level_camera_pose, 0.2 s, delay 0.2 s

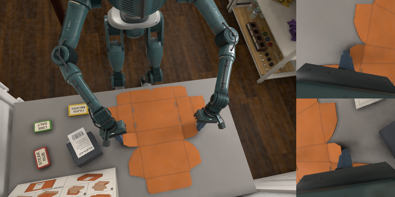R -46 1013 198, 34 90 -28, -93 28 -25, 0. L 337 1013 264, -21 90 -38, -96 -25 -8, 0. Base. Camera 1035, 8 92 38, 100 -8 0
R489753299534590472407528475000 L584753316479590462404475492000 B500500500

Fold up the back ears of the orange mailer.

R495747301537589473408530474000 L578747315476590462404472494000
